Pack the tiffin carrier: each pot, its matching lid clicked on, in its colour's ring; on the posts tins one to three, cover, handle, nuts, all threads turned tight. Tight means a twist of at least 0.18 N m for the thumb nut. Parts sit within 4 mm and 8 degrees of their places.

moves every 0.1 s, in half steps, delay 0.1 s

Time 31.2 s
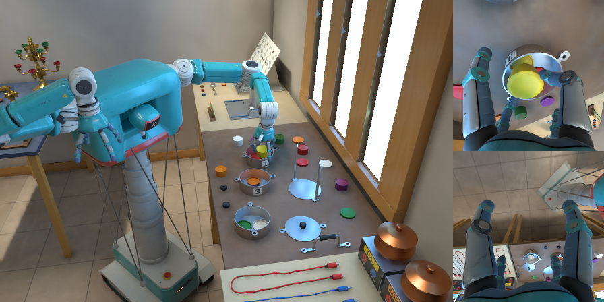C532 R400649492500600500566500575126t500427623i572500623m500572623r428500623e336620469 L532723606491597521407500463049t500531623i575500622m500469623r419500620e521657664

L498536500
L500528500
L500520502
L498514500t500489496m500515496r498500498
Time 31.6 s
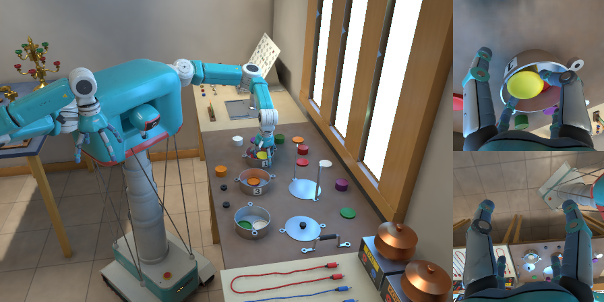C532 R400649492500600500566500575126t500427623i572500623m500572623r428500623e336620469 L532732606491598520407500463049t500531623i575500622m500469623r419500620e521661664

L498506500t500496499m500505499r499500500
Lt500501500m500499500
Lt500502500m500498500
Lt500503500m500497500
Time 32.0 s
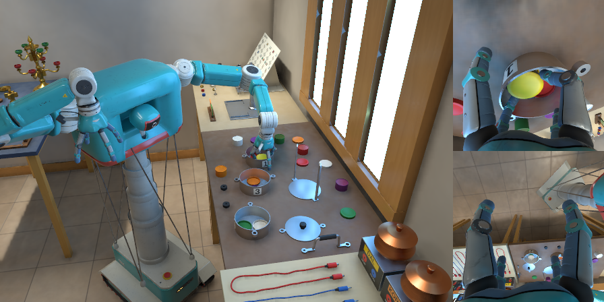C532 R400649492500600500566500575126t500427623i572500623m500572623r428500623e336620469 L532734606492598520407500463052t500532623i575500622m500467623r419500620e521662663

Lt500503500m500497500r501500501
Lt500503500i503500499r499500499
L500498500m500497500
Li502500499m500498499r498500499
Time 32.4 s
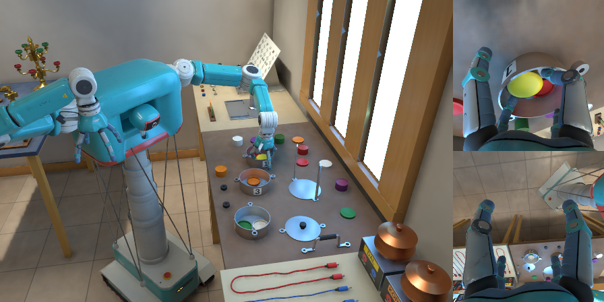C532 R400649492500600500566500575126t500427623i572500623m500572623r428500623e336620469 L532734606492598520407500463057t500535623i576500622m500465623r418500619e521662663

Lm500498499
hold
Lm500498500
hold
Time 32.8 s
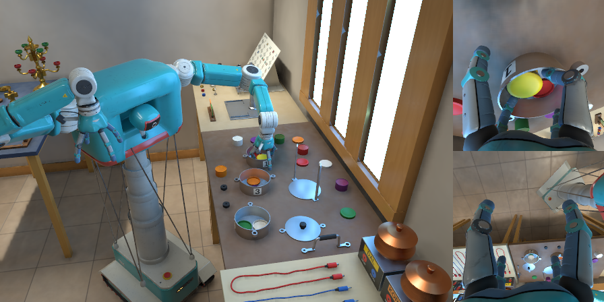C532 R400649492500600500566500575126t500427623i572500623m500572623r428500623e336620469 L532734606492598520407500463059t500536623i578500621m500464622r418500619e521662663

hold
L498480502m500498501
L498464502
L500458500i507500496r495500497
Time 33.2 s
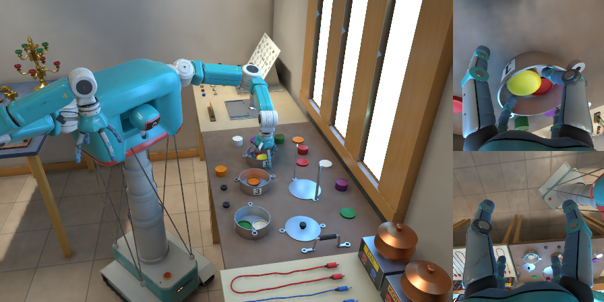C532 R400649492500600500566500575126t500427623i572500623m500572623r428500623e336620469 L532732606492598520407500462061t500537623i578500621m500462623r417500619e521662664

L502458500t500505500i512500493m500496500r495500496
L514454501496494498500i514500491m500497500r491500493
L530450501494490498500i511500492m500497500
L558456503492486498500i507500494r493500495
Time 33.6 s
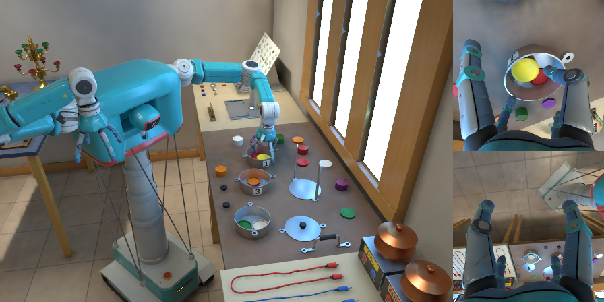C532 R400649492500600500566500575126t500427623i572500623m500572623r428500623e336620469 L534723606492598518408500460068t500541623i590500614m500459623r413500616e521657665

L586468504490482496500i505500496
L600482502490482496500
L602492503490484494500r497500497
L600504502490484494500r497500497
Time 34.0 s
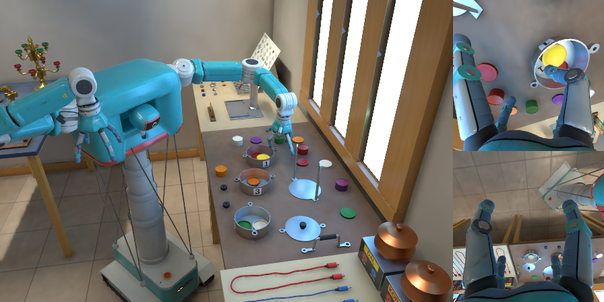C532 R400648492500600500566500575126t500427623i572500623m500572623r428500623e336620469 L553717606493599511414499449070t500541623i596500609m500459623r408500612e522654664

L598516502490484494500r497500497
L586536502492482492500r494500495
L570554501492482492500
L544556502492486492500
